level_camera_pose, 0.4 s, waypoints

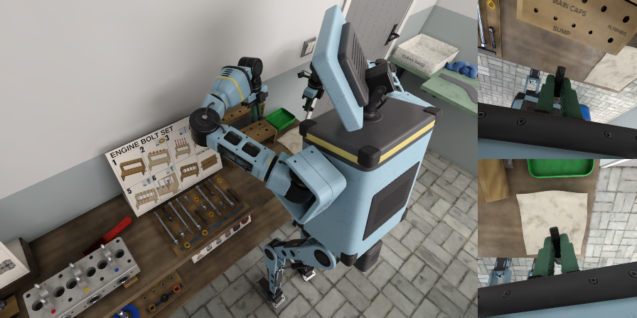R 378 806 1020, 0 100 0, 59 0 80, 10. L 125 741 860, 23 95 -20, 69 -1 72, 10. Base. Camera 1002, 5 76 65, 100 -7 0
R594702505500600500559500580010 L531685465523595480569499572010 B500500500

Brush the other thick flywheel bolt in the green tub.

R594701505500600500559500580000 L531685465523595480569499572000 B499550509
